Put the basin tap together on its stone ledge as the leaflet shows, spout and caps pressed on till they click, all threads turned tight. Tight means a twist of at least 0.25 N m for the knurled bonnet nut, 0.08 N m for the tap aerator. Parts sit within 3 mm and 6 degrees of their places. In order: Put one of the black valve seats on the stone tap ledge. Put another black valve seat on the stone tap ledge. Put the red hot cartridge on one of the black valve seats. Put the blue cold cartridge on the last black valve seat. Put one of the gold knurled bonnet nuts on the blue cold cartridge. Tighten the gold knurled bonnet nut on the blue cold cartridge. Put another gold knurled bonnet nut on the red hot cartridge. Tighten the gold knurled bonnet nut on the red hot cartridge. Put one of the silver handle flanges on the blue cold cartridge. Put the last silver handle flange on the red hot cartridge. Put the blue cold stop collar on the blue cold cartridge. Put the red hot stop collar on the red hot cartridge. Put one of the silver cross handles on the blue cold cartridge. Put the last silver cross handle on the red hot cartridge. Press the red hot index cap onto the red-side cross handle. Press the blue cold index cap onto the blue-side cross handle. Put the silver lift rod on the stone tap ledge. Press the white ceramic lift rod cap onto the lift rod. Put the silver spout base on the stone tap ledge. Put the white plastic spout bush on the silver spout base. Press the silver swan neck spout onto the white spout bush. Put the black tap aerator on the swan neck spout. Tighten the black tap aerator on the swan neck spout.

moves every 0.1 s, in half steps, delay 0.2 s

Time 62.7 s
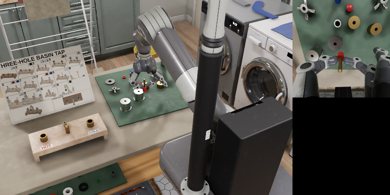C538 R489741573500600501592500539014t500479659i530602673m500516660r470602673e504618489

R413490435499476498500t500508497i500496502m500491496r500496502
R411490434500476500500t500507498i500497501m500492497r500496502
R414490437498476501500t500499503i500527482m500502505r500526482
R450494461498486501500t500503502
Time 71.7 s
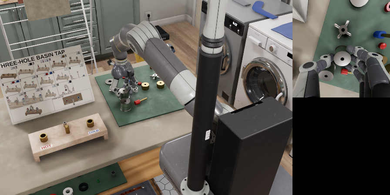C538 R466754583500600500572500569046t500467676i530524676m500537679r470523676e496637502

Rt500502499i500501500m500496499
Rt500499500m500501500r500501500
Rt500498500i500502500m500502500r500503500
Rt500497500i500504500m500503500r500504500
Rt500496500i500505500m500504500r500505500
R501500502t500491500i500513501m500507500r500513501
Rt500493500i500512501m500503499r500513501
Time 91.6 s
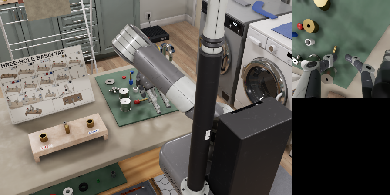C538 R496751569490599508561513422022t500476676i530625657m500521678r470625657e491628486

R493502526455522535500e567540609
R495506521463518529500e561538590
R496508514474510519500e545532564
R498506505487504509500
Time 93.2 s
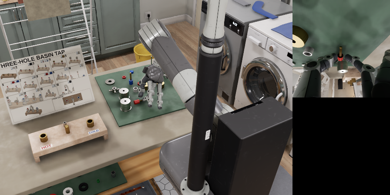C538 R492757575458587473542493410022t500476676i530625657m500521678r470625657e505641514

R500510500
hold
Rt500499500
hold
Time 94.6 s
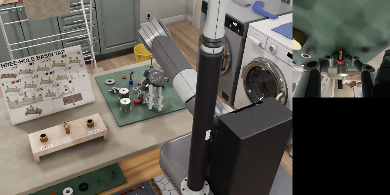C538 R492759575455586478542499409022t500476676i530625657m500521678r470625657e506640513

Rt500506500m500494500
Rt500506500m500494500
Rt500506500m500494500
Rt500506500m500494500
Rt500506500m500494500
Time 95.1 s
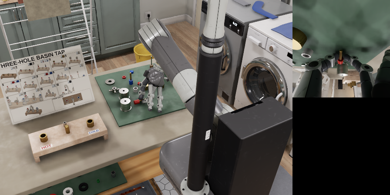C538 R492759575455586478542499409010t500482676i530625657m500516678r470625657e506640513

Rt500503500m500499500
Rt500505498i500499501m500493497r500498502
Rt500508496i500495504m500486493r500495504
Rt500512494i500492507m500481491r500493506
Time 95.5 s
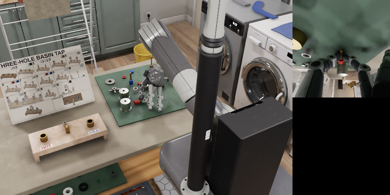C538 R492759575455586478542499409004t500485677i530625657m500513679r470625657e506640513

Ri500493506r500492506
Rt500510496i500492506m500484493r500492506
Rt500506498i500492506m500489496r500492506
Rt500504498i500492506m500491496r500492505
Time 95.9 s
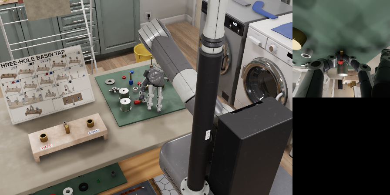C538 R492759575455586478542499409001t500487676i530618663m500511678r470617663e505640513

Ri500492505r500492505
Rt500505498i500495503r500492505
R500494500t500507498i500497502m500489496r500493504
R500488500t500508497i500494503m500488495r500492504
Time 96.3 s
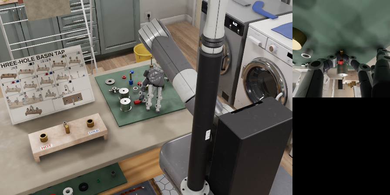C538 R492759575455586478542499409002t500486676i530609669m500511678r470607669e505640513

R499484498i500494503m500487495r500492504
R499480498
R500480500i500494503r500496502
R500482500i500494503
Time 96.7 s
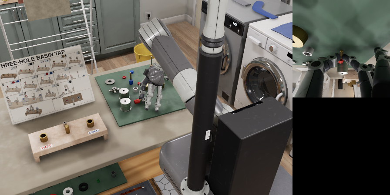C538 R492757575455587478542499409001t500486676i530603673m500511678r470598674e506638512

R500488500
Ri500496502r500499501
Rt500507497
Rt500508497i500499500m500489495r500501500
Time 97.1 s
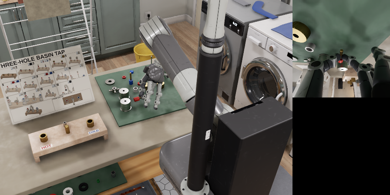C538 R492753575455586478542499409000t500488675i530597675m500507677r470595676e506636511

Ri500501499m500488495
Rt500509496m500487494r500502499
Rt500510496m500486494r500501499
Ri500499500m500485493r500499500
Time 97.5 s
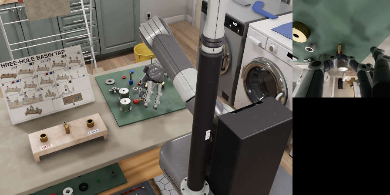C538 R492753575455586478542499409000t500489675i530596676m500507677r470596676e506636511

R500498500t500505498i500491504m500493497r500492503
R500494500t500501500i500497501m500499500r500497501
R500490500t500500499i500506497r500506497
R500488500i500513494m500499499r500513494
R500488500t500501499i500513494m500498499r500513494
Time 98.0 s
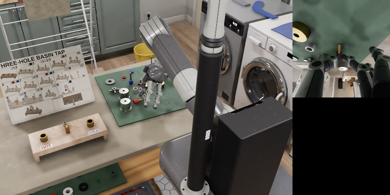C538 R492753575455586478542499409000t500488676i530592677m500508678r470592677e506636511

R500492500i500509495r500509495
Ri500506497r500506497
Ri500504498r500504498
Ri500503498
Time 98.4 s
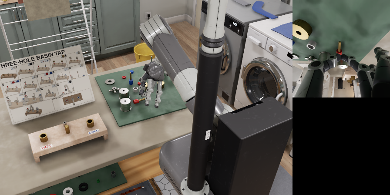C538 R492751575455587478542499409000t500488675i530606670m500508677r470606670e507635510

Rr500501499
Rt500493503i500503498m500510504r500503498
Rt500470509i500508495m500537509r500508494
Rt500441508i500512491m500552507r500512491
Rt500435500i500511491m500560500r500512491
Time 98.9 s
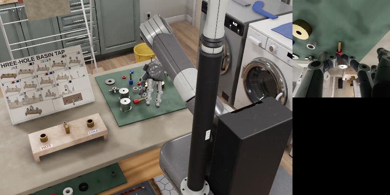C538 R492751575455586478542499409017t500480679i530614666m500520682r470613667e507635510

Rt500450494i500506495m500548493
Rt500470492m500533492
Rt500483494i500504496r500501499
Rt500490496i500502498r500502498
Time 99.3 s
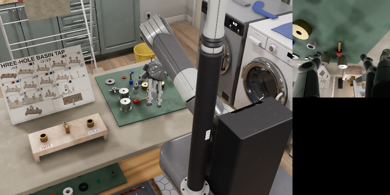C538 R492751575455586478542499409136t500421681i530622659m500580682r470623658e507635510

Rt500494498m500502499
Rt500495499
R497500499498500501500t500498500r500503497
R496500500496502502500
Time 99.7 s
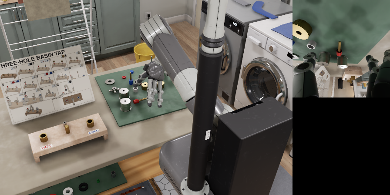C538 R492751575455586478542499409152t500407676i530625657m500590678r470623659e507635510

R496502500495502503500t500501500
R495502498494500506500
R495504498492500506500
R493504499489502506500
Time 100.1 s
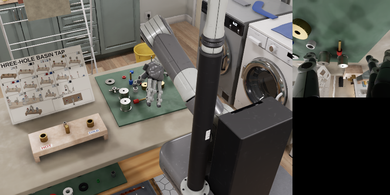C538 R490751575452584475542497409152t500407676i530625657m500590678r470623659e508636512

R490504498490504507500
R487506498489504508500
R488506499489502508500
R490508498490502507500
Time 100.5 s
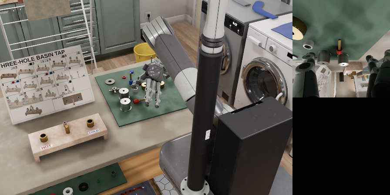C538 R488752574448580470540492409152t500407676i530625657m500590678r470623659e510640516

R492508498492502506500
R495508498494500506500
R496506500496500505500
R496506500496502502500
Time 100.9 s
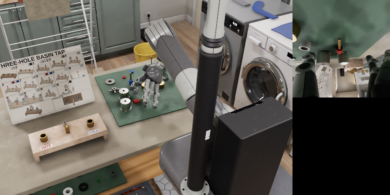C538 R486753574444575465540488409152t500407676i530625657m500590678r470623659e511643519

R497504499496502502500
R499502498498500501500
hold
hold
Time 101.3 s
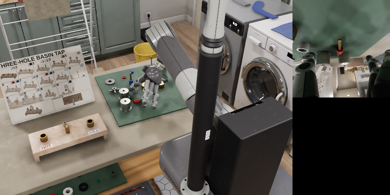C538 R485754574443574464539486409152t500407676i530625657m500590678r470623659e512645520

hold
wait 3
Rt500509500m500491500r500502498
Rt500512500m500488500
Rt500511500m500489500
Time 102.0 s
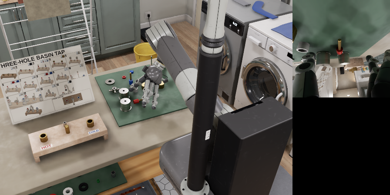C538 R485754574443574464539486409152t500409676i530625657m500588678r470622659e512645520

Rt500509499m500489499
Rt500508500m500489500
Rt500507500m500489500
Rt500507500m500488500
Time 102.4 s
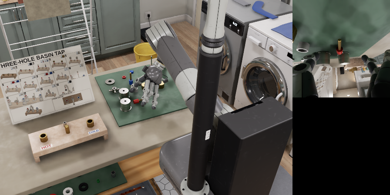C538 R485754574443574464539486409126t500422676i530625657m500572678r470622660e512645520

Rt500507499m500488500
Rt500507499m500488500
Rt500508499m500488500
Rt500509500m500488499
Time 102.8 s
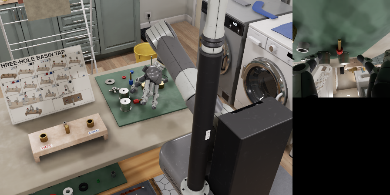C538 R485754574443574464539486409104t500431676i530625657m500558678r470622660e512645520

Rt500509500m500488493
Rt500510500m500488488
Rt500510500m500487484
Rt500510500m500489489
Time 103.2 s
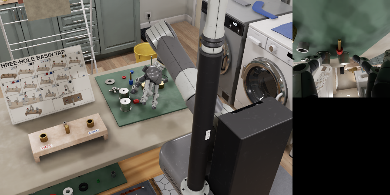C538 R486754574443574464539486409078t500440676i530625657m500541672r470622660e512645520

Rt500509498m500490494
Rt500512491m500492498
Rt500512486
Rt500512484
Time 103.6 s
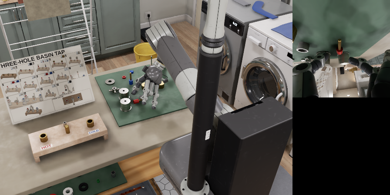C538 R485754574443574464539486409052t500452674i530625657m500528660r470622660e512645520

Rt500511489
Rt500508495
Rt500507499
Rt500505501
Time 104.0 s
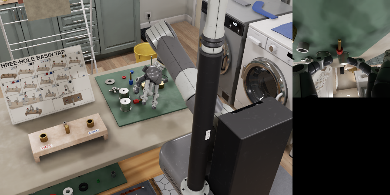C538 R486754574443574464539486409035t500467657i530625657m500525660r470622660e512645520

Rt500496503i500499501m500497499
Rt500502500i500500499m500499500r500504496
Ri500500499
Rt500504499i500501499
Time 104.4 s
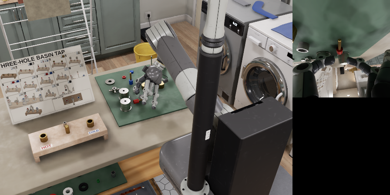C538 R485754574443574464539486409032t500469659i530624657m500524660r470622660e512645520

Rm500501500r500503497
hold
R499504498
R494516497
R491526496r500503497
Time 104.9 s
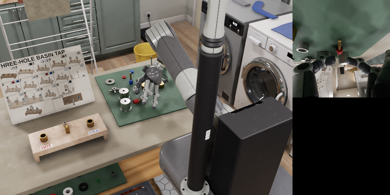C538 R485754574443574464539486409029t500472658i530625656m500525660r470621660e512645520

R491530496
R495530496
R498526496r500503497
R500516500
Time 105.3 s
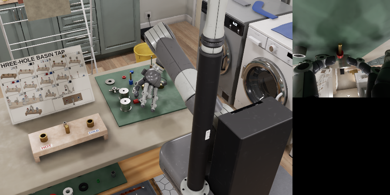C538 R484760573443574464540486409029t500472658i530625656m500525660r470620661e510648522

Rr500503497
Rr500503497
Rr500503497
R500502500r500503497
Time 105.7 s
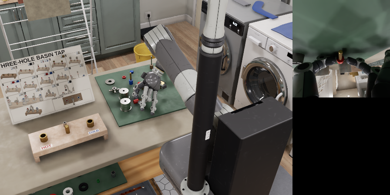C538 R484763573443574464539486409029t500473658i530625656m500525660r470618663e510650522

hold
hold
R500500500
R500498500r500506495
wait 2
Rt500504500m500496500r500507493
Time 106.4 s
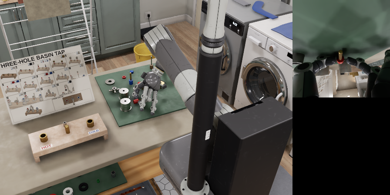C538 R484763573443574464539486409029t500473658i530625656m500525660r470617663e510650522

Rt500505500m500495500
Rm500495500
Rt500504500m500495500
Rm500495500
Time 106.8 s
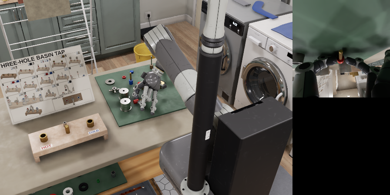C538 R484763573443574464539486409021t500477658i530625656m500521660r470619662e510650522

Rt500503500m500495500
Rt500500498i500499501m500497498r500505496
Rt500504497i500494505m500491495r500502498
Rt500508495i500493506m500485491r500497502
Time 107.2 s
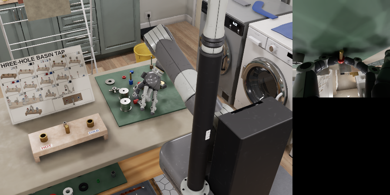C538 R484763573443574464539486409016t500478658i530625657m500518661r470620661e510649522

Rt500509495i500492506m500485492r500493505
Rt500511495i500492506m500485492r500494505
Ri500492506r500497502
Ri500492505m500484492r500499501
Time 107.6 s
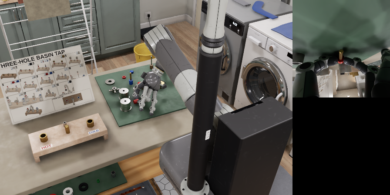C538 R484763573443574464539486409014t500479657i530616664m500516659r470610669e510650522

Ri500492505
Ri500492505r500497502
R500500500i500492505r500498501
R500496500
R500490500i500492505r500498501
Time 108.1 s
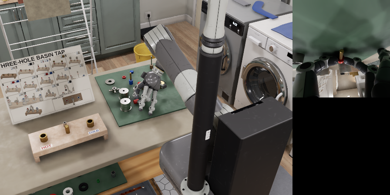C538 R484762572443574463539485409014t500479657i530611667m500517660r470607671e510650522

R500482500i500492505r500496502
R500478500i500492505
R500472500i500491504r500496502
R500472500i500493503r500496502
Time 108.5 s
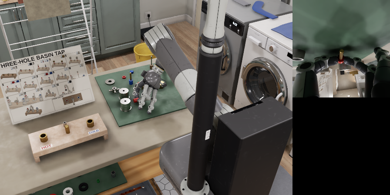C538 R484759573443574464539486409014t500479657i530602673m500517660r470604672e510647521

R500482500r500496502
Rr500496502
hold
Rr500497501
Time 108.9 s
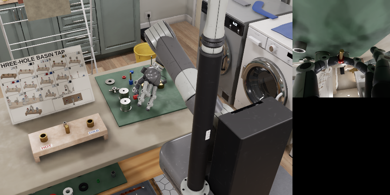C538 R484755572443574464539486409014t500479657i530595676m500517660r470599675e511645520

R500498500
R504492500502500495500r500497501
R508486498505500488500
R513482495508498477500
R519484492511498469500
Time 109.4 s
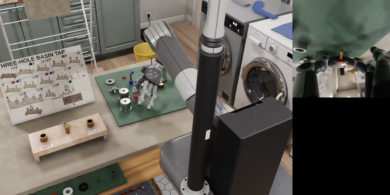C538 R485754573446577465539486409014t500479657i530595676m500517660r470595676e509643518

R521490493514498466500
R522494495513498464500
R524498494513498464500
R524500494514498463500e444502446
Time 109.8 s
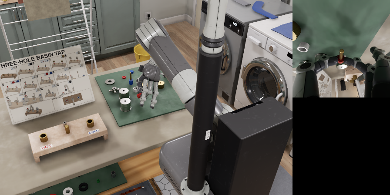C538 R490752571467590473536486408014t500479657i530595676m500517660r470595676e501637507

R521500493513498461500
R520502491513498461500
R524502494512496462500
R524502494512498462500
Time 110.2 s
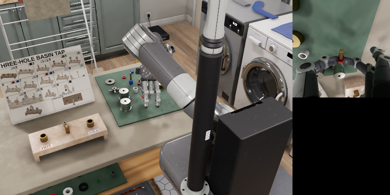C538 R495752570490598481534486407014t500479657i530595676m500517660r470595676e492638499

R521502493513498461500
R521504493513498461500
R523504492512498462500
R524504494512498462500
